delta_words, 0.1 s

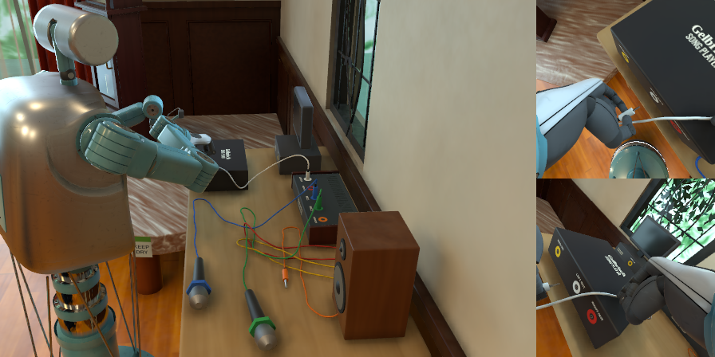R -206 762 1605, 17 96 22, 79 -26 55, 0, tips 21 44 80, 17 47 124, 6 43 75. L -312 809 1660, 31 76 -57, 3 -61 -79, 0, tips 17 -36 106, 19 -56 108, 7 -44 63. Base. Camera 862, 0 46 89, 100 -1 0

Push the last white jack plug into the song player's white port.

R right 0t500500500i500499500m500500500 L right 10 down 20 near 3 ccw 1t503482490i504517489m500500500 B500500500
